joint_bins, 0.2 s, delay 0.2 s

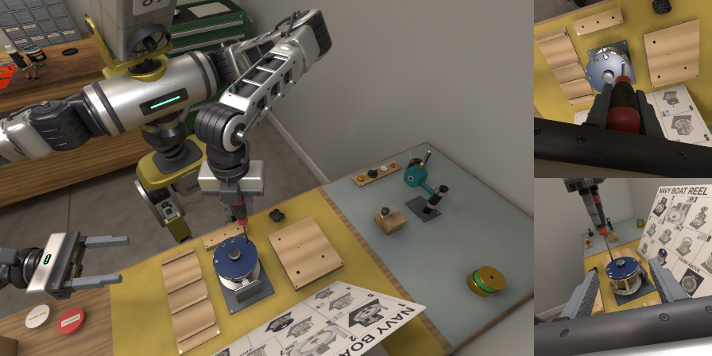R joints 92 101 -110 124 -9 39 -101, 366 -240 237, 44 88 -18, 89 -45 0, 66. L joints 117 12 -105 88 117 -83 32, 425 2 254, 0 1 -100, 63 77 1, 29. Torso joints 472. Base. Camera 716 -120 692, -55 37 -75, 60 80 -5

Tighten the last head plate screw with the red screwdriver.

128 128 127 128 129 128 127 152 121 129 137 129 120 122 49 0 129 128 128 128
